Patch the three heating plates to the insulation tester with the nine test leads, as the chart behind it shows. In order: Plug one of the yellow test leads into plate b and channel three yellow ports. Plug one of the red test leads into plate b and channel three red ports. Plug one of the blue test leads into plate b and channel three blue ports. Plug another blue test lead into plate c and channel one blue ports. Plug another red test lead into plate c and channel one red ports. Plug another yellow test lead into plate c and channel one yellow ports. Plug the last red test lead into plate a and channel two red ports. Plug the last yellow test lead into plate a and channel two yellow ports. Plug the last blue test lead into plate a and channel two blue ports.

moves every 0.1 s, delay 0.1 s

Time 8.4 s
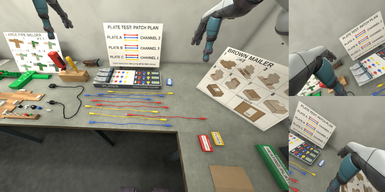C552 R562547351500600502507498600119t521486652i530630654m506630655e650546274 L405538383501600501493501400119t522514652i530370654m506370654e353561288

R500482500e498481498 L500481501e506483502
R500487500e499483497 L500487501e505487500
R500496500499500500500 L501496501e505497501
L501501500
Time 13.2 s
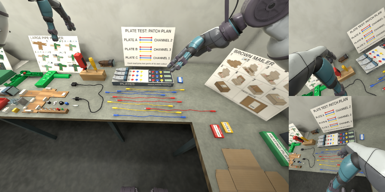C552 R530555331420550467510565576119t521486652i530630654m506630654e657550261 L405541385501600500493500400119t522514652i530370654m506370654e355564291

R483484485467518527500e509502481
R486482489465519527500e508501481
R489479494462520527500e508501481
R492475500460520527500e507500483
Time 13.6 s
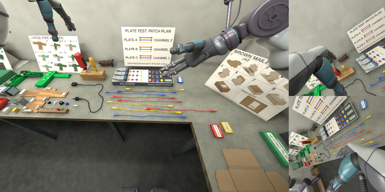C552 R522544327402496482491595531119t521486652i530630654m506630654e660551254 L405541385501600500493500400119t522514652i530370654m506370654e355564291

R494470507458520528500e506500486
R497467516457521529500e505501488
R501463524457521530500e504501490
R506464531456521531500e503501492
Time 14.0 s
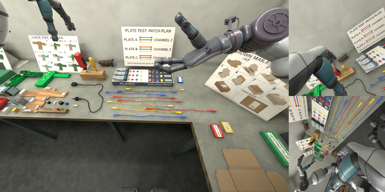C552 R521530333410461518459590489119t521486652i530630654m506630654e662550249 L405541385501600500493500400119t522514652i530370654m506370654e355564291

R512467537455521532500e503500493
R517474541454521532500e503500494
R522482542454520531500e502500495
R526492542454520531500e501501496
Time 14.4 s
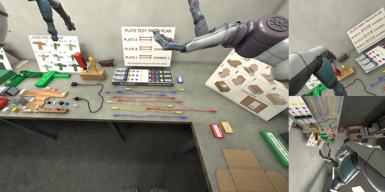C552 R531518353447456573416538462119t521486652i530630654m506630654e663549247 L405541385501600500493500400119t522514652i530370654m506370654e355564291

R529502541454519531500e501501496
R531513538454519531500
R531521534455519530500
R531530528455518529500
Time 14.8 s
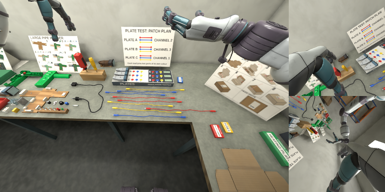C552 R543524367478490597404484477119t521486652i530630654m506630654e663550245 L405541385501600500493500400119t522514652i530370654m506370654e355564291

R530536521456518528500
R528542514456519527500
R525545507457519525500
R523547500459519523500
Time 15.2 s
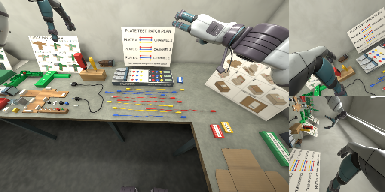C552 R556545373496549587422444528119t521486652i530630654m506630654e664550244 L405541385501600500493500400119t522514652i530370654m506370654e355564291

R521546495462519521500e501496498
R518542490465519517500
R516536488469518513500
R514530485472516509500
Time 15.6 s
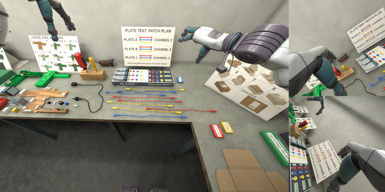C552 R563561369498579561445448565119t521486652i530630654m506630654e664548244 L405541385501600500493500400119t522514652i530370654m506370654e355564291

R513526484475515507500
R512521483478514504500e499494504
R511517483481512502500e499494504
R509513483482511501500e499493506
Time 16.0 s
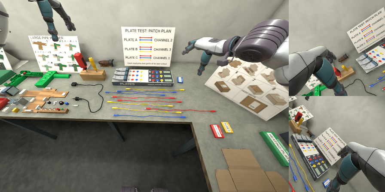C552 R568571361499594534464468587119t521486652i530630654m506630654e664547244 L405541385501600500493500400119t522514652i530370654m506370654e355564291

R508513482483510501500
R508510483485509500500
R508508484487508500500
R506507485488507499500
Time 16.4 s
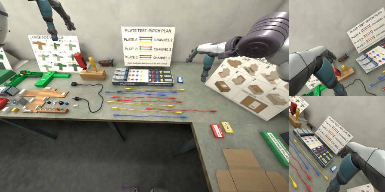C552 R571576353500599514476487596119t521486652i530630654m506630654e664545245 L405541385501600500493500400119t522514652i530370654m506370654e355564291

R505506486489506499500
R504504488491505499500
R504503490493504499500
R503502493495503499500
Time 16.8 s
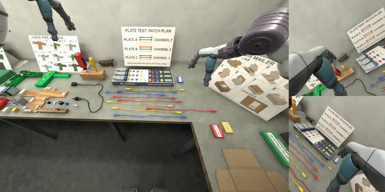C552 R572578347501600501483499599119t521486652i530630654m506630654e663545247 L405541385501600500493500400119t522514652i530370654m506370654e355564291

R502501495496502500500
R501501497
Re500496500
hold
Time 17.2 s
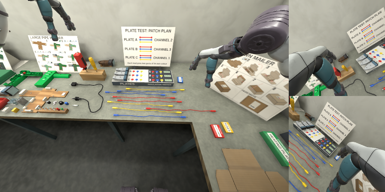C552 R573578346501600498485502599119t521486652i530630654m506630654e663544247 L405541385501600500493500400119t522514652i530370654m506370654e355564291

hold
hold
hold
Ri498500500m500488500
Ri495500500m500459491
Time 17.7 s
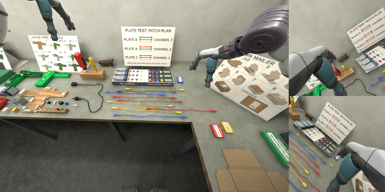C552 R573578346501600498485502599119t521486652i529630653m506622654e663543247 L405540385501600500493500400119t522514652i530370654m506370654e355564291

Ri493500499m501435465
Ri494500499m502444445
Rm499470457
Ri497502499m501490476
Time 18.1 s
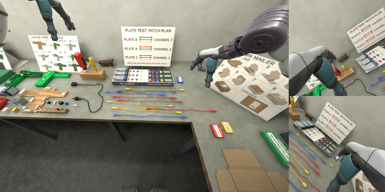C552 R573578346501600498485502599086t521486652i522629653m507556600e663543247 L405540385501600500493500400119t522514652i530370654m506370654e355564291

Ri499501500m501497492
Rm501499494
hold
hold
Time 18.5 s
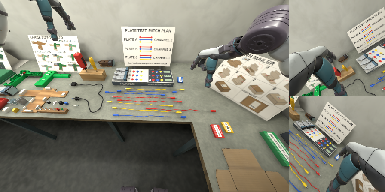C552 R573578346501600498485502599085t521486652i522630653m509554593e663543247 L405540385501600500493500400119t522514652i530370654m506370654e355564291

Li499500500m500502500
Li497500500m500524498
Li495500500m500553482
Li494500499m502565454
Li495500499m503546449
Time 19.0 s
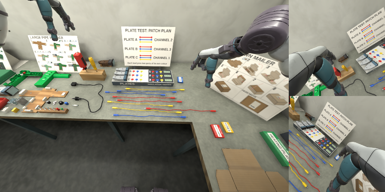C552 R573578346501600498485502599085t521486652i522630653m509554593e663543247 L405540385501600500493500400101t522514652i526371653m506413643e355564291

Lm502519465
hold
Lm500502492
Lm500501494
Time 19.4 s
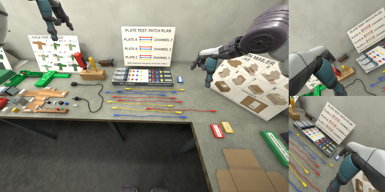C552 R573578346501600498485502599085t521486652i522630653m509554593e663543247 L405540385501600500493500400083t522514652i522375654m508445598e355564291

hold
Lm500500499
hold
R500501501t500502501i500498501 L501501500t500498500i499502500
R501505503t500505502i500495502 L503507497t500495501i499506500e493496491
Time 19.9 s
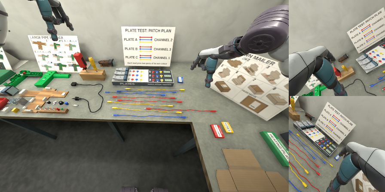C552 R573578346501600498485502599085t522486652i522630653m509554593e663543247 L405540385501600500493500400081t522513652i522377655m508446593e355564291

R502511506500501500500t500508501i500492502 L507514494500501500500t500493501i500507500e487494484
R503516509501502499500t500510501i500491501 L510519490500502500500t500491501i500506499e487499482
R503520510501502499500t500510500i500490500 L512524489500503500500t500490500i500504498e492508486
R503520513502502500500t499510500i499490500 L514526489500503500500t500489500i500505499e494512487
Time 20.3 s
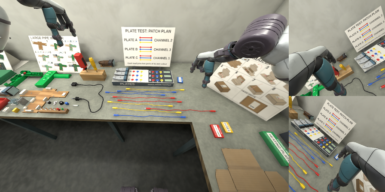C552 R574584349502600498487502599067t522498654i522617655m509554593e663545248 L409548382500600500491500400065t522502653i521388655m508446593e351565285

R504522514502503500500t499510500i499490500 L514528489499502500500t500489500i500507500
R504523514t500510500i500490500 L514528488499502500500t500490500i500509500
R504523513501502499500t501510496i501490493 L514528487499503500500t500489500i500510500
R504523513501503500500t501510490i501490488 L514527487t500489500i500510500
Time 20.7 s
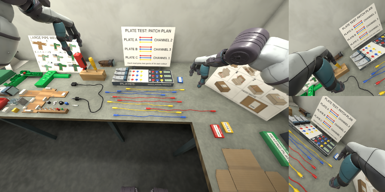C552 R576594355502600500491500600043t522514651i522600651m509554593e662549250 L415560376499600500487499401044t522487653i522400655m508446593e349569280

R504523513502503500500t502510485i502491484 L514527487500503499500t499489500i500511500
R504523513502503500500t502507485i503492487 L514527488500503499500t500490500i501511500
R504524513502503499500t501507490i502491493 L514528488499503500500t500491500i501511500
R504523514t500508495i501491498 L515528488499502500500t500491500i500506500
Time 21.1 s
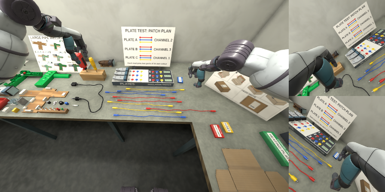C552 R578604361502600502495498600026t524525635i525588635m509554593e661553252 L421572371499600499483499401025t521475653i523413655m508446593e347574275

R503524514502502499500t500509498i501495500 L515528488499502500500t500491500i501506500
R504523514502503500500t500508499i501495500 L514527487500503500500t500495499i501509498m500500499
R504524513502503500500i500496500 L514527487500503500500t500501500i500502500m500499500
R504522513502503500500t500501500i500496500e496508505 L514528487500503500500t500499500m500500501
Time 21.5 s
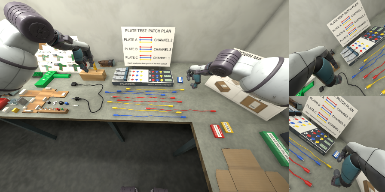C552 R579612366502600503498497600014t524533633i526582635m509554593e659557254 L426581366499600499480499402016t521469653i523420654m508446592e346578270

R504523513502502499500t500501500e495506507 L515528488t500496500i500503500m501500500e503517491
R504523514502502499500t500502500 L514528488499502500500t501484497i502516496m500500497
R504523514501503500500t500500499i500498499 L515528488499503500500t500499500i500499500m499500500
R504521513501503500500t501503498i501495498m500500498 L514527488499503500500m500500501
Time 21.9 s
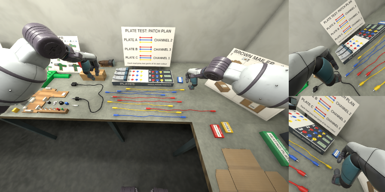C552 R581622372503600505502495600012t524535633i526579635m509554593e657560256 L432594360499600498476498403007t522462652i524423654m508446592e347584266

R503520512502502499500t500499500i500501500m500501500 L514526488500503500500
R503518510502502499500t500501501m500500501 L512524489500502500500
R502515509 L511521490500502500500
R503513507501502500500i500501500 L508517492
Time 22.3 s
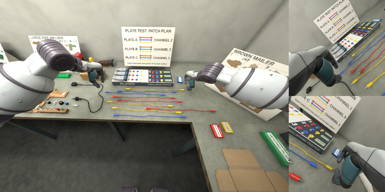C552 R582629376504600506504494600011t524536633i526581635m509554593e655564259 L437603356499600498473498404014t521466653i523418655m509446593e347587263

R502511506 L507513494500501500500
L504507496
hold
R500500500
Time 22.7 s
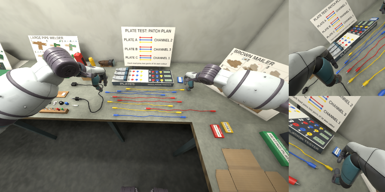C552 R583631377504600506505493600011t524536633i526581635m509554593e654566259 L438606355499600498473498404014t521467653i523418655m509446593e347589262

hold
hold
R496510501
R492519502
R491525502e494509506
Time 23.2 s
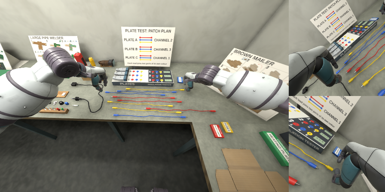C552 R581636378504600506505493600011t524536633i526581635m509554593e653568260 L438606355499600498473498404014t521467653i523418655m509446593e347589262

R494522502
R498518501
R499515500
R500509500 L500500500
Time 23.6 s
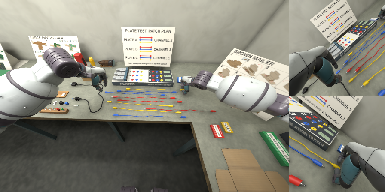C552 R580643379504600507505493600011t524536633i526581635m509554593e652571262 L438606355499600498473498404014t521467653i523418655m509446593e347589262

hold
hold
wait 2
Rt501502501i500497501
Rt500504501i500496501
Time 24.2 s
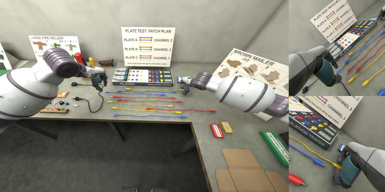C552 R580643379504600507505493600009t524537633i526579635m509554593e652571262 L438606355499600498473498404014t521467653i523418655m509446593e347589262

Rt501504501i501495501
Ri501495500
Rt500502500i500495500
Ri500495500
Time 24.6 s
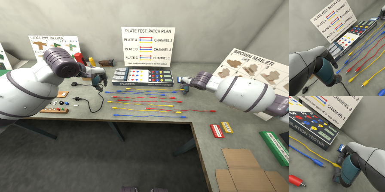C552 R580643379504600507505493600003t524540633i527574635m509554593e652571262 L438606355499600498473498404014t521467653i523418655m509446593e347589262

Rt500502500i500496500
Rt500503501i500496501
Rt500503501i500496501
Rt501501500i500499500
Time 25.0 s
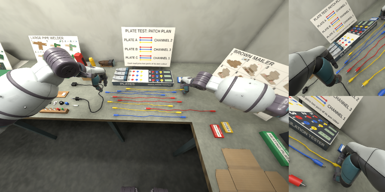C552 R580643379504600507506493600000t524542633i527570635m509554593e652571262 L438606355499600498473498404014t521467653i523418655m509446593e347589262

Rt501506497i501495497m500500497
Rt502511494i502490494m500499496
Rt502512494i502489494m500499496
Rt502512495i502488494m500500496
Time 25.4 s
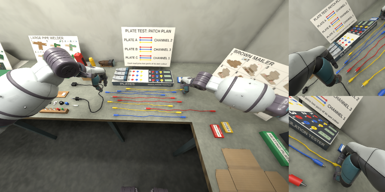C552 R580643379504600507506493600000t524544631i527569634m509553589e652571262 L438606355499600498473498404014t521467653i523418655m509446593e347589262

Rm500500496
Rm500500496
Rm500500496
R500501499
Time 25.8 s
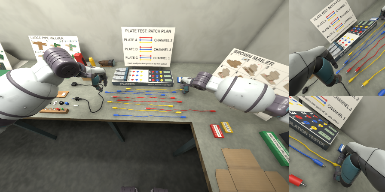C552 R580643379504600507506493600000t524544632i527569634m509554583e652571262 L438606355499600498473498404014t521467653i523418655m509446593e347589262

R500488499m500500496
R499472500
R492456501e502484505
R483452500m500502498e499484511
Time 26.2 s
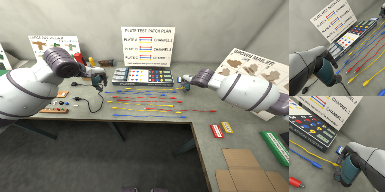C552 R579634378504600507506493600000t524544632i527569635m509554580e652568262 L438606355499600498473498404014t521467653i523418655m509446593e347589262

R473452501e494485518
R467455501
R464454502
R464455501
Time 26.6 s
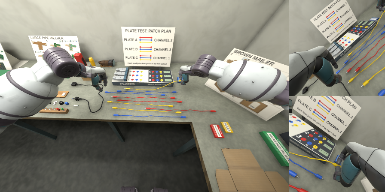C552 R567615379504600507506493600000t524544632i527569635m509556579e649563270 L438606355499600498473498404014t521467653i523418655m509446593e347589262

R464454501
R464455501e481485530
R464454502
R464455502
